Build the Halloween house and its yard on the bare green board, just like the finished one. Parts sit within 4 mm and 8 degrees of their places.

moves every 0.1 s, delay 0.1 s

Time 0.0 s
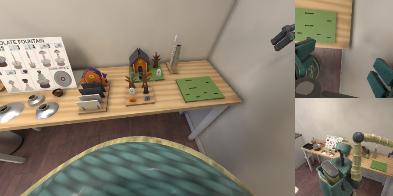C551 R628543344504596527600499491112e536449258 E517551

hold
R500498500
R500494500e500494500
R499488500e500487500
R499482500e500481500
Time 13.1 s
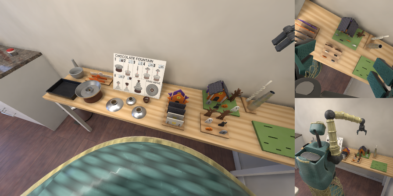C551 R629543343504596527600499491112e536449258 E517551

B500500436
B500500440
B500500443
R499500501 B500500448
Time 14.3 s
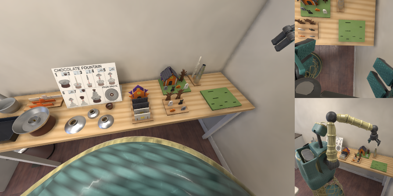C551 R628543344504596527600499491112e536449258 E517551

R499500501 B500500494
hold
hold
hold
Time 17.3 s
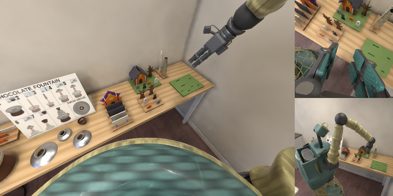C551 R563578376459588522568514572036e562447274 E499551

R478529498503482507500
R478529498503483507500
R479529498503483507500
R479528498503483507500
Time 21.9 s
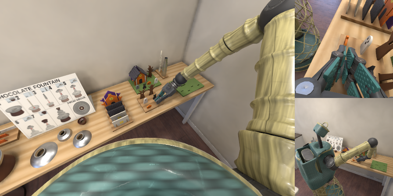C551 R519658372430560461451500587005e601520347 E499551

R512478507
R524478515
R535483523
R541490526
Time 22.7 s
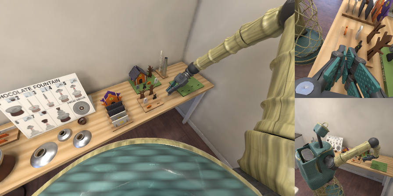C551 R544646387430560461451500587005e609515341 E499551

R543501528
R543503527
R539506525
R534509521
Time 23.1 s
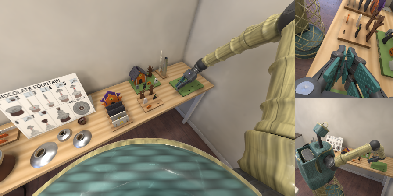C551 R563646399430560461451500587005e613521342 E499551

R521512513
R510513506
R502508502500500499500
R500503500
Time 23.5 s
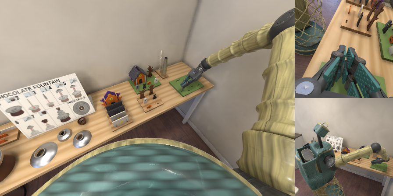C551 R573651405430560461451500587005e615529344 E499551

hold
hold
hold
hold
R499504500
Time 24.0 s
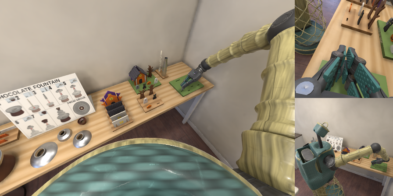C551 R574652405431561461451501587005e615529345 E499551

R499508500
R500510500
R500509500
R500508500
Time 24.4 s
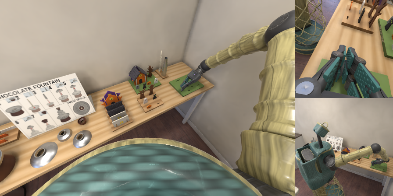C551 R574655405431561461451501587005e614532346 E499551

R499507500
R499505500
R499503500
hold
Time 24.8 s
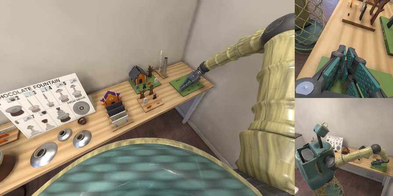C551 R574658405431561461451501587005e614534347 E499551

hold
R499501500500500500530
hold
hold
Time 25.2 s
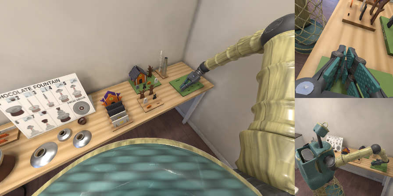C551 R574658405431560461451501587006e614534347 E499551

hold
hold
hold
R500495499
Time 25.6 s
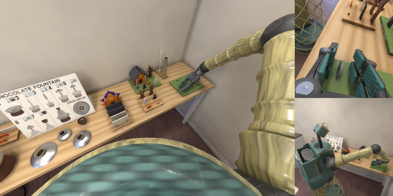C551 R574659405431560461451501587036e614534347 E499551

R500486499
R497473499
R492462499
R483458496
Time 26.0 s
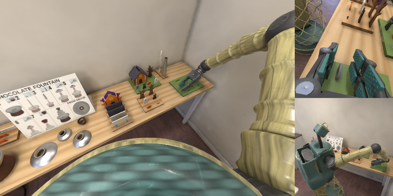C551 R573653405431560461451500587036e614530345 E499551

R472459494
R461466492
R454475490499500501500
R451483489
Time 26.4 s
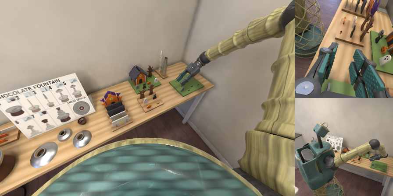C551 R562636403431561461451500587036e611516340 E499551

R449489489
R449492490500500501500
R448494489
R448494489500500501500
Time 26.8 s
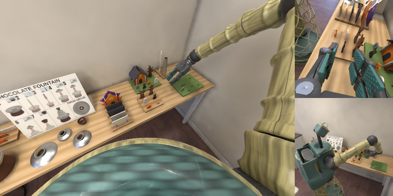C551 R540630398430560461451501587036e602509341 E499551

R448495489
R448495489499500501500
R448494489
R448495489
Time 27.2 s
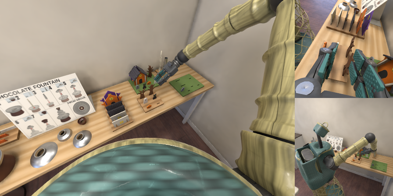C551 R517628394430559460451501587036e593505343 E499551

R448495489
R448495489500500501500
R448494489
R449495489
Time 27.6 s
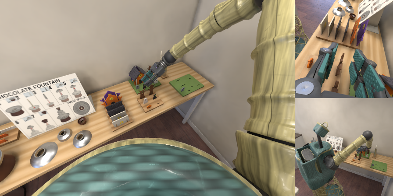C551 R495626389430558460451501587036e581504345 E499551

R449495489500501501500
R448495489
R448495489500500501500
R448495489
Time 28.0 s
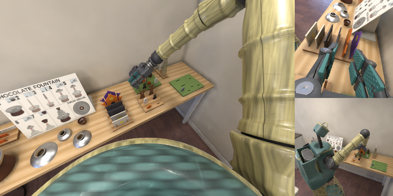C551 R472624384429558460451500587036e569503347 E499551

R448495489499500501500
R448495489
R448497489
R451499490500501501500
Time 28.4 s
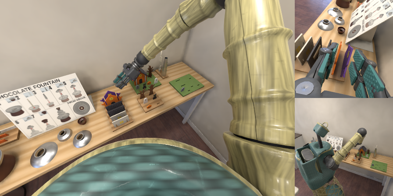C551 R449622380429557459451501587036e556504348 E499551

R454503490
R465507493
R481512496
R493510499
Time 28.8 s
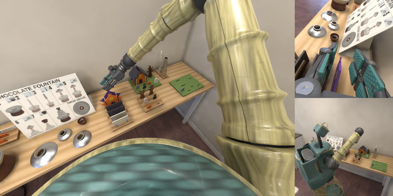C551 R430623375428556459451501587036e543507350 E499551

hold
hold
R500500500
hold
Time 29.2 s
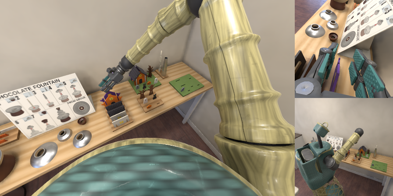C551 R428626375428556459451500587036e542509351 E499551

R500504500500500500486
R500511500
R500517500
R500521500
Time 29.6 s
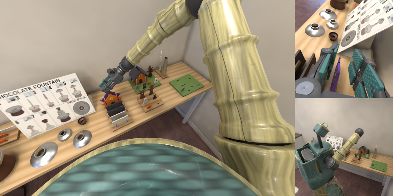C551 R428628375428556459451500587025e541511352 E499551

R501520499
R501516499
R500509500
R500504500
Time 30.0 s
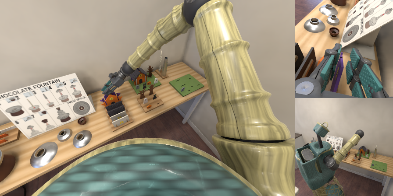C551 R428636375428556459451501587022e541517355 E499551

hold
hold
hold
R500500500500500500478
hold
